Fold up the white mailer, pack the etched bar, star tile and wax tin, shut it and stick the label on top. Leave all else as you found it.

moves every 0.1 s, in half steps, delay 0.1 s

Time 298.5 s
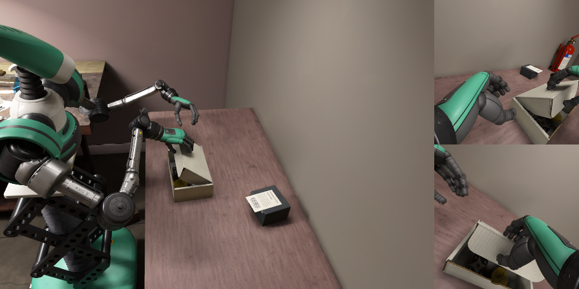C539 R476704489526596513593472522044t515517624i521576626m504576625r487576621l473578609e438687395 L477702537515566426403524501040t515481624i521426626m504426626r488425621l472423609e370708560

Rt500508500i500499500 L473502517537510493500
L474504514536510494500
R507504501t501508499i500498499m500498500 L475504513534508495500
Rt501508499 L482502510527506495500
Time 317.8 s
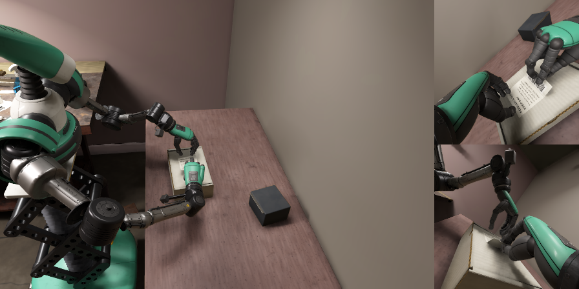C539 R487717474496562579497421562000t514540624i523549625m506554624r490543555l478542551e437670374 L481715498505600501401505488029t515476625i521431626m504431625r488430621l472428610e394707542

L502516495
hold
R500500500 L500502500
hold
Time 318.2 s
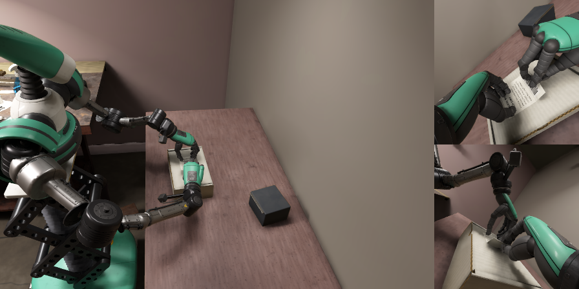C539 R486717474498562579498421562000t514540624i523549625m506554624r490543555l478542551e436670372 L482718496503600501402503483029t515476625i521431626m504431625r488430621l472428610e395707539

hold
Rt504509497m500495498 L501506502
L504510503
L504508503
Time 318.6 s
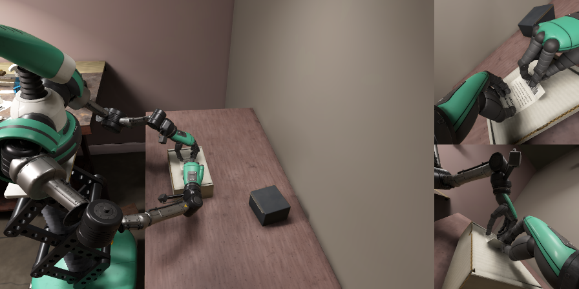C539 R487717474498562579498421562000t514540624i523549625m506554624r490543555l478542551e436670372 L482719496504600501401504483029t515476625i521431626m504431625r488430621l472428610e395708539

L501506502i500499500
hold
hold
L501510502i500499500
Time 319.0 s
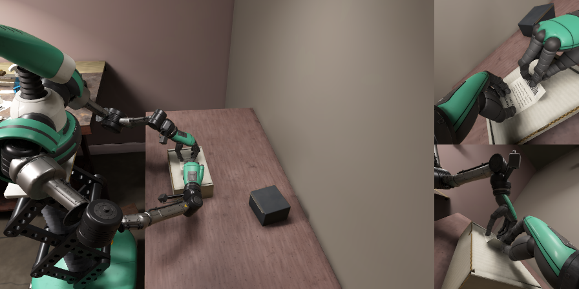C539 R487717474498562579498421562000t515540624i523549625m506553624r490543555l478542551e436670373 L482719496503600501401503483030t516476625i521431625m504431625r488430621l472428610e395708539

L501514502t499499499
L501520502
L501524502i500499500
L499526503m500499501
Lt500496500i500501500
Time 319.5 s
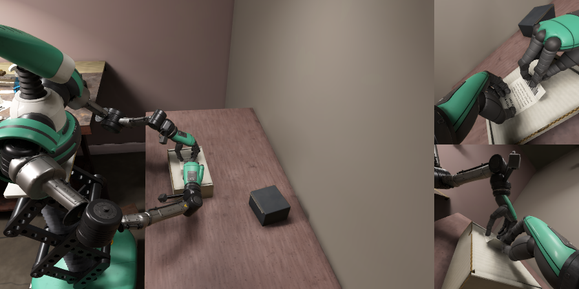C539 R487717474498562579498421562000t514540624i523549625m506553624r490543555l478542551e436670373 L482719496504600500402504483031t515477624i521431625m504431625r488430621l472428610e395708539

L501528502t500490498i500504499m500501500
Lt501483496i500508498m500503499
Lt501481496i500509498m500504499
L498528501
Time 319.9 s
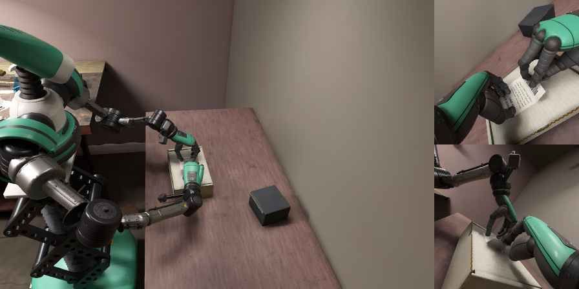C539 R486717474498562579498421562000t514540624i523549625m506553624r490543555l478542551e436670373 L482719496504600500402504483025t515473623i521434624m504432624r488430621l472428609e395708539

L496526500t500496500i500503500m500501501
L493526499t499516504i500493502m500495502
L493528499i500492503m500494503
Lt499518504i500491503m500494503
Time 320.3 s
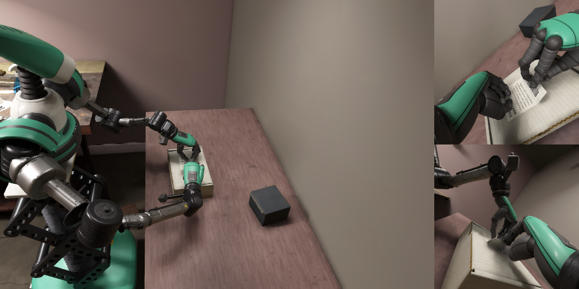C539 R487717474498562579498421562000t514540624i523549625m506553624r490543555l478542551e436670373 L483720496506600500402506483010t516460621i521437623m504435623r488430621l472428610e394708540

Lt498519504i500491503m500494503
Lt498519504i500490503m500494503
Lt498520504i500490502
R503502501 Lt498521504i500489502m500494503
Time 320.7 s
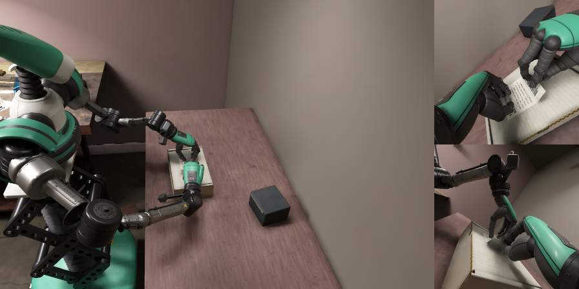C539 R487717474498562579498421562000t514540624i523549625m506553624r490543555l478542551e436670373 L483720496506600500402506483018t516467622i521435625m504433625r488430621l472428610e394708540

Lt498522503i500489501m500494502
Lt498522503
Lt498522502i500497500
R503502501 Lt499522501i500503499
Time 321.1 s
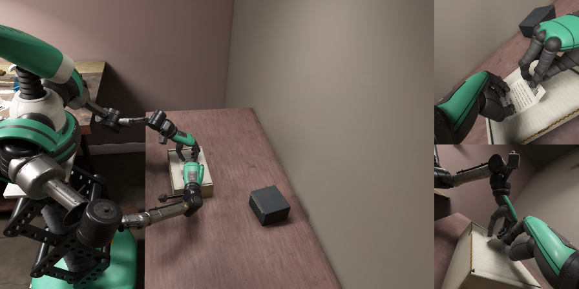C539 R487717474498562579498421562000t515540624i523549625m506553624r490543555l478542551e436670373 L483719496505600500402505483030t515472624i521424626m504430626r488430621l472428610e395708539

Lt499521501i500507499
hold
Li500504500
Rt502508498i500498499m500498499 Lt501514502
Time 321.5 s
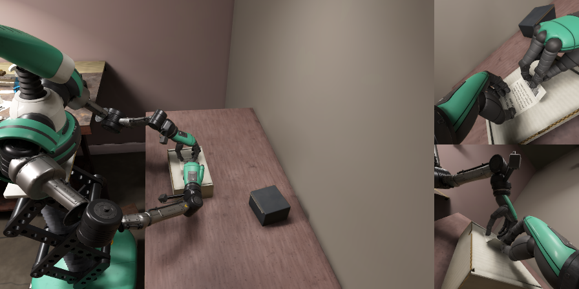C539 R487717474498562579498421562000t515540624i523549625m506553624r490543555l478542551e436670373 L483719496504600500402504483035t513479624i521429626m504429626r488430621l472428610e395708539

Rt501502500i500499500m500499500 Lm500498501
Rt500499500i500501500m500501500 Lt502509502
Rt500499500i500502501m500502500 Lt503507501m501499500
Rt500498500i500503501m500503500 Lt503504501m501500500
